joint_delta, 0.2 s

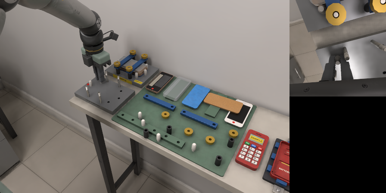R joints 0 40 14 91 -12 50 29, 599 101 891, 0 0 -100, -17 -99 0, 10. Torso joints 499. Base. Camera 98 -479 1439, 60 45 -66, 57 -82 -4

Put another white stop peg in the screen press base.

R499507498501499493501490 B500500500
